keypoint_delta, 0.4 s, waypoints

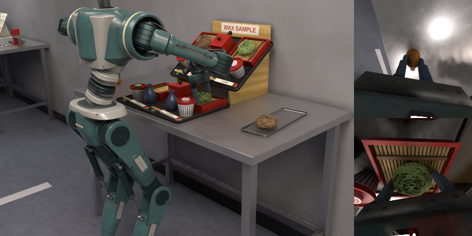R 103 560 1863, 16 98 -11, 56 0 83, 96. L -370 555 2370, -1 100 0, 44 0 -90, 28. Base. Camera 606, -1 33 94, 100 3 0

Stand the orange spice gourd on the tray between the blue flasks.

R500469500 L503479496498499504502499496 B500500500
